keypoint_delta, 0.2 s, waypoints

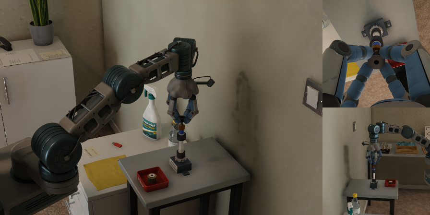R 80 810 1432, 0 100 0, -68 0 -73, 23, tips 0 -20 157, 21 0 157, 0 21 157, -21 0 157. Base. Camera 1028, 0 47 88, 100 -1 0

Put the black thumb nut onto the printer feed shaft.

R501503500490500490510500512t500508496i485500493m500486494r513500493 B500500500
